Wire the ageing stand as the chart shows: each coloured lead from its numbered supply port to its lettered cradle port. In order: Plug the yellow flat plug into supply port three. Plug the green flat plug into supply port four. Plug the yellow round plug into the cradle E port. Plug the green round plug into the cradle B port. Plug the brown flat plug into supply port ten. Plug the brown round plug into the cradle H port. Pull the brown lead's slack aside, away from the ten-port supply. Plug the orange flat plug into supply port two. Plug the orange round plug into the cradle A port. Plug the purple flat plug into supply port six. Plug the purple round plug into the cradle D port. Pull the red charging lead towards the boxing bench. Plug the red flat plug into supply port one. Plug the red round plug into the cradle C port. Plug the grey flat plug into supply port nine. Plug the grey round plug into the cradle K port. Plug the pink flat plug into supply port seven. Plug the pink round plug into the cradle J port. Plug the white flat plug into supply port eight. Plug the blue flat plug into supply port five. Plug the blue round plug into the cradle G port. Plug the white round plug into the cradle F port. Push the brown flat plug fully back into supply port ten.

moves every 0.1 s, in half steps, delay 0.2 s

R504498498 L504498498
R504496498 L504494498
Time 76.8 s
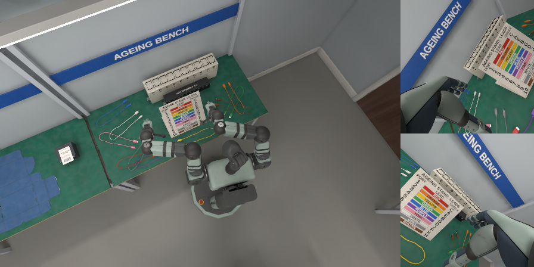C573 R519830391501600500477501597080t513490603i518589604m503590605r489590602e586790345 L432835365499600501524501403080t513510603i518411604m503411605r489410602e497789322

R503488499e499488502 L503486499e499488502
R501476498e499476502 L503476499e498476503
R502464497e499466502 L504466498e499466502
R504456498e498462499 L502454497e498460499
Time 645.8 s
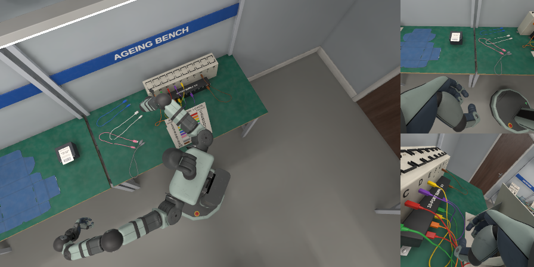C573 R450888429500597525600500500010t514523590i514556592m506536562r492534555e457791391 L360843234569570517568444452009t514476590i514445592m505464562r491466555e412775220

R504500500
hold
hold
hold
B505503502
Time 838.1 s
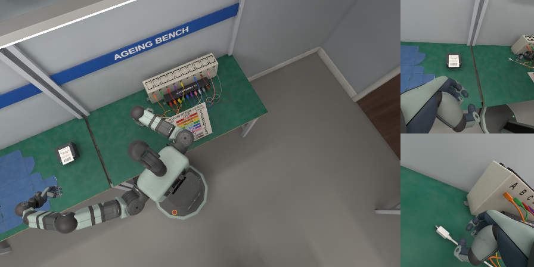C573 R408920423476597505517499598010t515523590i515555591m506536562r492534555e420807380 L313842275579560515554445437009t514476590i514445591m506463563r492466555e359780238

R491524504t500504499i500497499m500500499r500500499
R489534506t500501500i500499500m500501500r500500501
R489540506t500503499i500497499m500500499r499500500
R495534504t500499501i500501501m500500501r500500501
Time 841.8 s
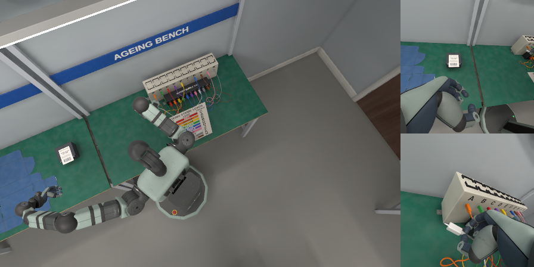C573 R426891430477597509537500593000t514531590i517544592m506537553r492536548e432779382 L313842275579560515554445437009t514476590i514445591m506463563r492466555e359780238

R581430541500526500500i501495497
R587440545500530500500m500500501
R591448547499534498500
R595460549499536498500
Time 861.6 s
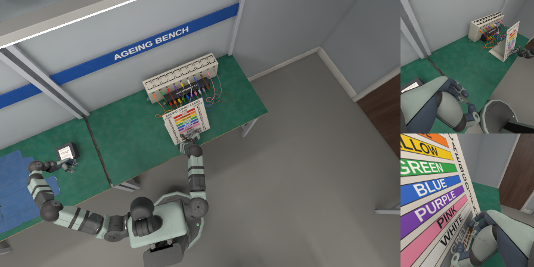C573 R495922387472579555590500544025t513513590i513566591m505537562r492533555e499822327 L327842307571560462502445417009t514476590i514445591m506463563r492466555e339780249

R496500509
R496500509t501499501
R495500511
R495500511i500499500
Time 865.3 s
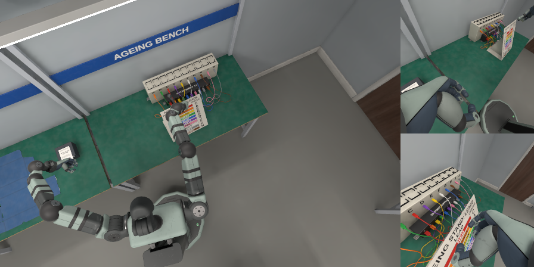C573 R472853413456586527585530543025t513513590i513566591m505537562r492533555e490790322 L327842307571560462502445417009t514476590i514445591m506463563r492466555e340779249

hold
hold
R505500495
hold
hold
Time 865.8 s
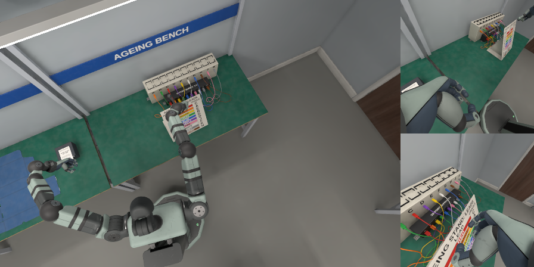C573 R472854413456586527585530542025t513513590i513566591m505537562r492533555e490790322 L327842307571560462502445417009t514476590i514445591m506463563r492466555e340780249

hold
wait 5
R503498495
hold
hold
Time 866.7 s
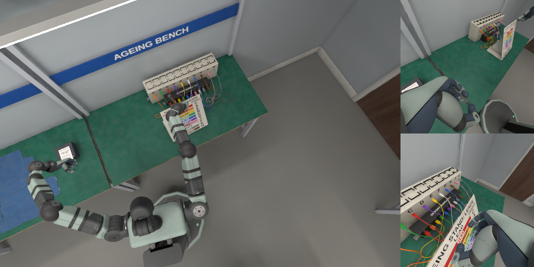C573 R472854413456586527585530542025t513513590i513566591m505537562r492533555e490790322 L327842307571560462502445417009t514476590i514445591m506463563r492466555e340780249

hold
R525496482501486504500
R546492464502472509500
R565484448503460513500
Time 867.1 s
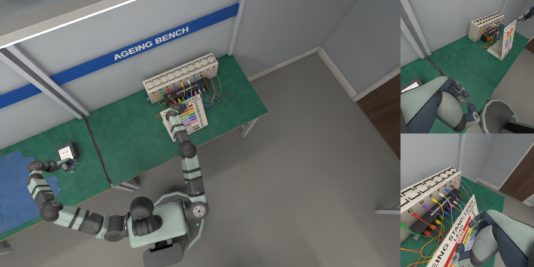C573 R473854412455586526584531544025t513513590i513566591m505537562r492533555e490790322 L327842307571560462502445417009t514476590i514445591m506463563r492466555e340780249

R576484436502450515500
R581484432500444516500
R582484430496440516500
R580484429496440516500
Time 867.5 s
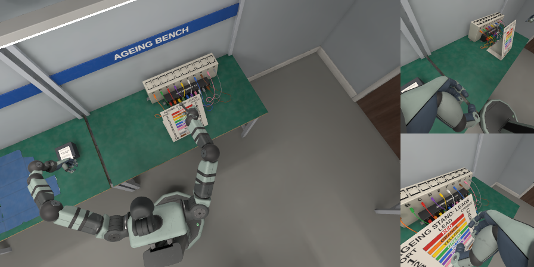C573 R487851400441580510563537568025t513513590i513566591m505537562r492533555e518777316 L328842307571560462502445417009t514476590i514445591m506463563r492466555e340779249

R581486432494440515500
R583486430492440515500
R586484429490442514500
R586484429489442512500
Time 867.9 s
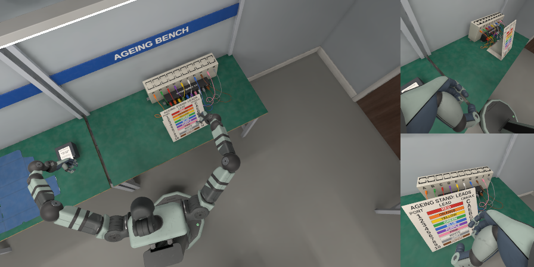C573 R507847382435571474516546587025t513513590i513566591m505537562r492533555e546778303 L327842307571560462502445417009t514476590i514445591m506463563r492466555e339780249

R583486430489444510500
R576486436490452508500
R566486442490460506500
R551490453493470502500
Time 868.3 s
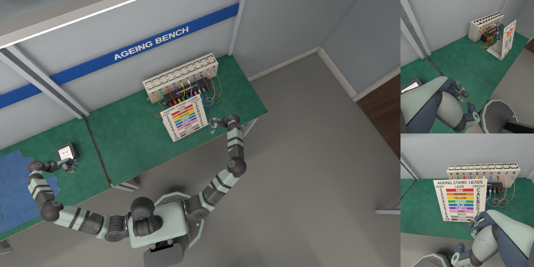C573 R525844366446563444477552582025t513513590i513566591m505537562r492533555e550780300 L328842307571560462502445417009t514476590i514445591m506463563r492466555e339780249

R535492468494480500500
R518494484496490501500
hold
hold
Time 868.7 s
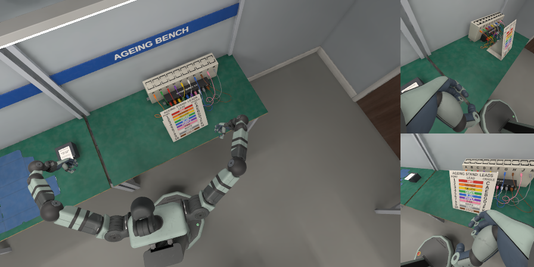C573 R533842359454560434463555575025t513513590i513566591m505537562r492533555e550780300 L328842307571560462502445417009t514476590i514445591m506463563r492466555e339780249

hold
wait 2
R499498498
R497498497
hold
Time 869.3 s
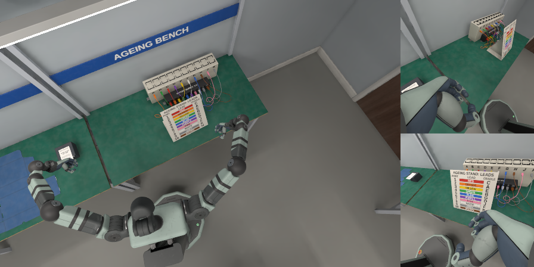C573 R534842359455559433463555574025t513513590i513566591m505537562r492533555e550780301 L328842307571560462502445417009t514476590i514445591m506463563r492466555e339780249

hold
hold
B501499500
B503495499
B506490498
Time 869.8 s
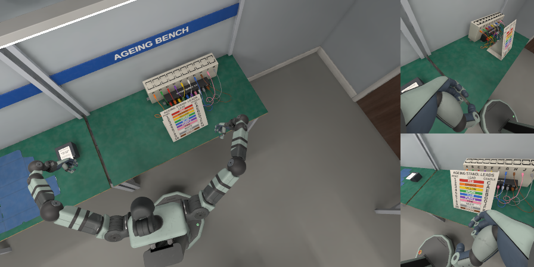C573 R533842359455559433463555575025t513513590i513566591m505537562r492533555e550780301 L328842307571560462502445417009t514476590i514445591m506463563r492466555e339780249

B510486497
B513481496
B516475495
B520471494
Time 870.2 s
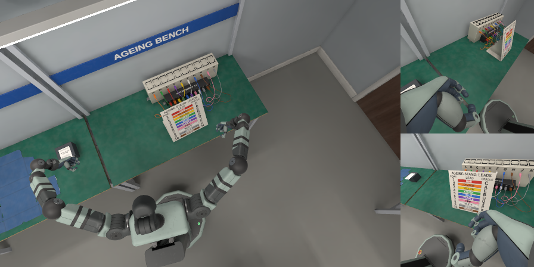C573 R536841361454559434464555575025t513513590i513566591m505537562r492533555e553780304 L331842310571560462502445417009t514476590i514445591m506463563r492466555e343780254

B523467493
B525463492
B527459492
B529456491
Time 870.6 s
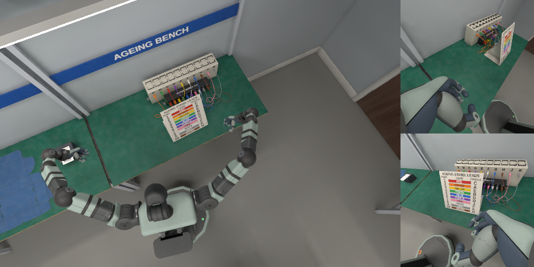C573 R551842373453559435465555576025t513513590i513566591m505537562r492533555e569780316 L345842327570560460500445417009t514476590i514445591m506463563r492466555e357780272

B532452490
B534449490
B535447489
B537445488
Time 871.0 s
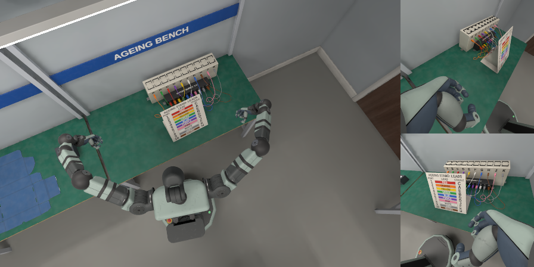C573 R572842388451559436467555577025t513513590i513566591m505537562r492533555e589780332 L364842348568560458498445417009t514476590i514445591m506463563r492466555e376780293

B538443488
B539441489
B539441488
B539441488
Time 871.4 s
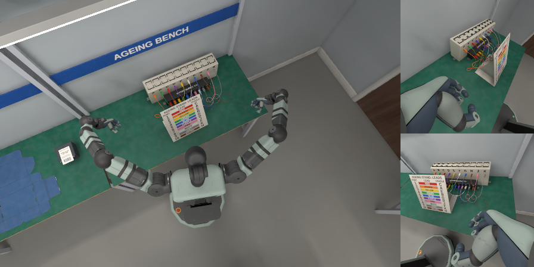C573 R595842404449559438470555577025t513513590i513566591m505537562r492533555e607780344 L386842370567560456495445417009t514476590i514445591m506463563r492466555e393780312

B540440488
B540440488
B539441488
B538443488
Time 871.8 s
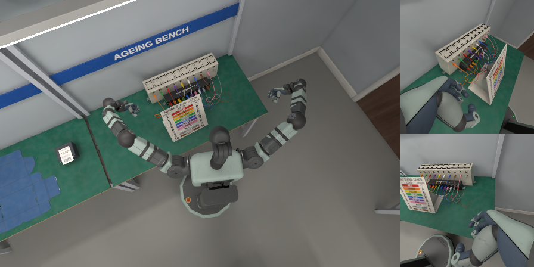C573 R624842422447559440473555579025t513513590i513566591m505537562r492533555e633780362 L413842396565560454492445417009t514476590i514445591m506463563r492466555e418780337

B537444488
B535446489
R498498496 B534449490
B532452490
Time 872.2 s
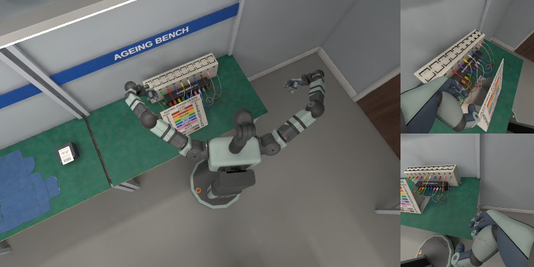C573 R656842440444559442476555580025t513513590i513566591m505537562r492533555e666780382 L444842423563560451489445418009t514476590i514445591m506463563r492466555e449780367

B530455490
B528458491
B526462493
B523466493
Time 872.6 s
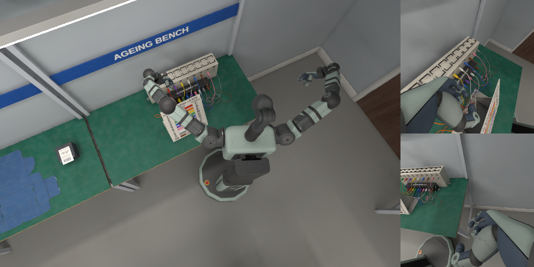C573 R677842451443559443478555580025t513513590i513566591m505537562r492533555e682780391 L465842440562560449486445418009t514476590i514445591m506463563r492466555e466780381

B520470494
B517474495
B514479496
B511485496
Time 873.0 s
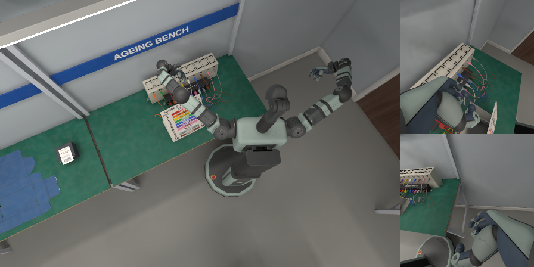C573 R696842461441559445480555581025t513513590i513566591m505537562r492533555e701780401 L484842455561560448485445418009t514476590i514445591m506463563r492466555e485780397

B507490498
B504494499
hold
hold
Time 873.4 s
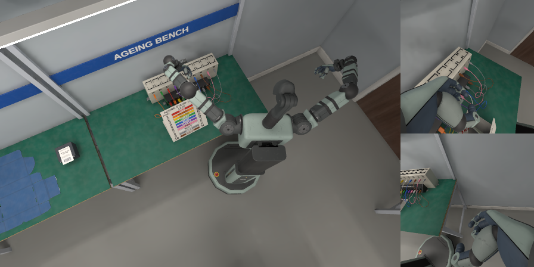C573 R703842465441559445480556581025t513513590i513566591m505537562r492533555e706780404 L491842460560560447484445418009t514476590i514445591m506463563r492466555e490780401

hold
hold
hold
L526502510502494500500
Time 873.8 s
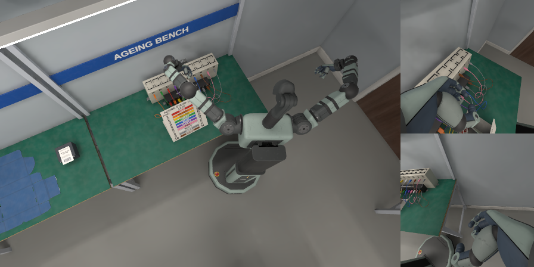C573 R703842464441559445481555581025t513513590i513566591m505537562r492533555e707780404 L491842460560560447484445418009t514476590i514445591m506463563r492466555e490780401

L550504523504486502500
L562510525508468506500
L564518523512452508500
L554524515514444510500
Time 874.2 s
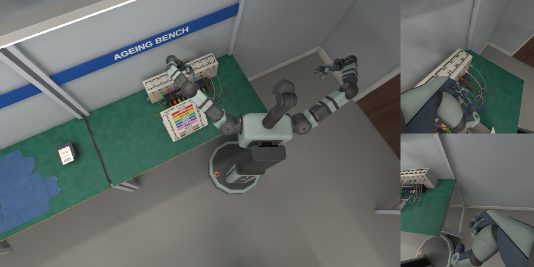C573 R703842465441559445481556581025t513513590i513566591m505537562r492533555e706780404 L496842463563561451488446417009t514476590i514445591m506463563r492466555e492777402

L540528507514440512500
L530530503514440514500
L524532500512440514500
L522534500510440516500
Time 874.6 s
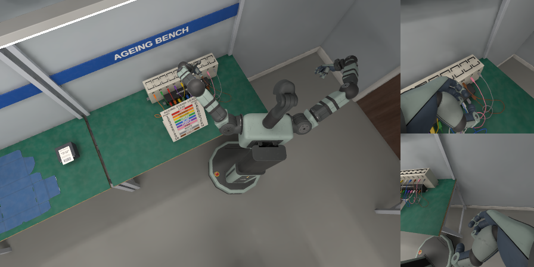C573 R703842465441559445481555581025t513513590i513566591m505537562r492533555e707780404 L509848469571569485527454415009t514476590i514445591m506463563r492466555e501764397

L520536498508442518500
L518538496506442518500
L518540494504440518500
L516546494502440520500
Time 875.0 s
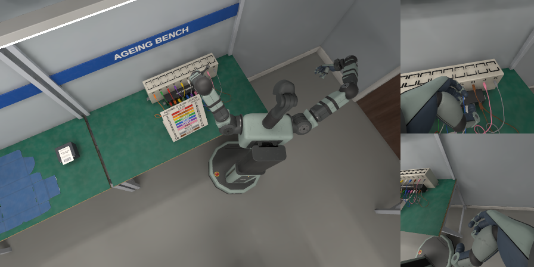C573 R703842465441559445481555581025t513513590i513566591m505537562r492533555e706780404 L514857470558578524571467438009t514476590i514445591m506463563r492466555e514756399

L514548494500440520500
L512552494500440520500
L512558492498440520500
L510568492494440518500
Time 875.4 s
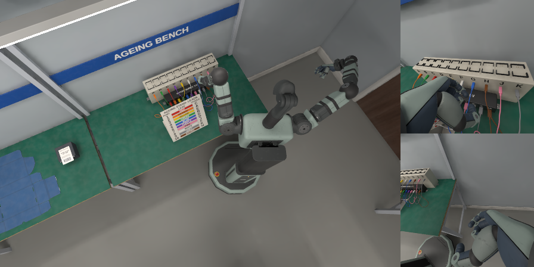C573 R703842465441559445481555581025t513513590i513566591m505537562r492533555e706780404 L516866470534584543593478471009t514476590i514445591m506463563r492466555e532758412

L508578492492440516500
L506592492492444514500
L506604494492452512500e521620558
L502604496494466508500e501618548
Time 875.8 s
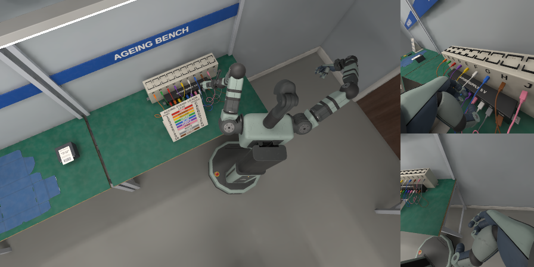C573 R704842465441559445481555581025t513513590i513566591m505537562r492533555e706780404 L519881469501588547598491515009t514476590i514445591m506463563r492466555e555774428

L498596496496480506500e501606532
L498576498498488504500e504582518
L500552498e504560510
L498526498500498500500e502530504
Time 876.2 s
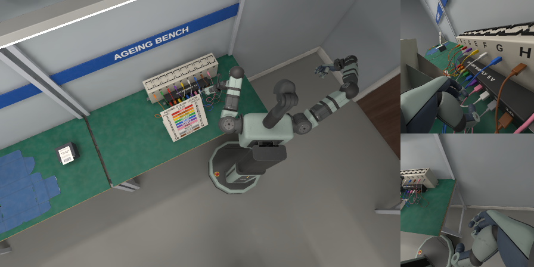C573 R703842465441559445481555581025t513513590i513566591m505537562r492533555e706780404 L519904468482590540591499542009t514476590i514445591m506463563r492466555e558799438

hold
L498500498
hold
hold
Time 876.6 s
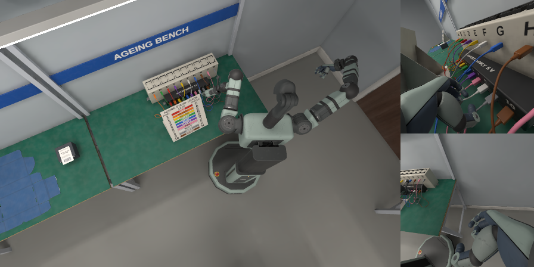C573 R704842465441559445481555581025t513513590i513566591m505537562r492533555e707780404 L519911468480590539590500544009t514476590i514445591m506463563r492466555e558807439

hold
L498498498
L496498500
hold
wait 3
